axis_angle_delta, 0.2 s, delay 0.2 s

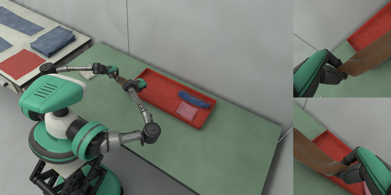R 605 -99 146, 21 0 -98, 98 7 21, 0, tips 16 35 125, 25 51 126, 6 50 126, -10 43 56, -22 42 51. L 601 113 143, 20 -1 -98, -98 7 -20, 0, tips 16 -39 125, 25 -53 126, 6 -49 125, -10 -43 56, -22 -42 51. Base. Camera -241 -724 1274, 54 36 -76, 58 -81 3

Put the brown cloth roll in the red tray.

right position: -0.1 -0.1 0.2; rotation: 0.81 -0.45 0.37 0.1; thumb: 0.5 4.2 -2.3; index: -0.7 -2.0 -1.0; middle: -0.2 -2.0 -1.3; ring: 0.0 0.0 0.0; little: 0.1 0.0 0.0
left position: -0.1 0.0 0.2; rotation: -0.72 0.62 -0.31 0.1; thumb: 0.5 -4.2 -2.3; index: -0.8 2.3 -1.1; middle: -0.3 1.7 -1.2; ring: 0.0 0.0 0.0; little: 0.0 0.0 0.0
base: 0.6 -0.7 0.0
